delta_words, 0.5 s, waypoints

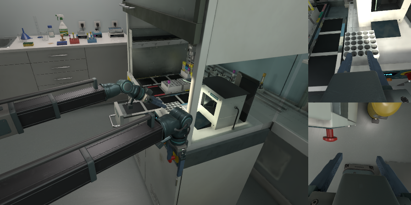R 105 628 535, 0 100 0, 38 0 -93, 80. L 60 525 845, 76 56 32, 39 0 -92, 35. Camera 1525, 2 52 85, 100 -4 0

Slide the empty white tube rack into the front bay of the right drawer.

R down 1 tipaway 0 L right 61 down 17 away 23 tipnear 2 tipleft 4
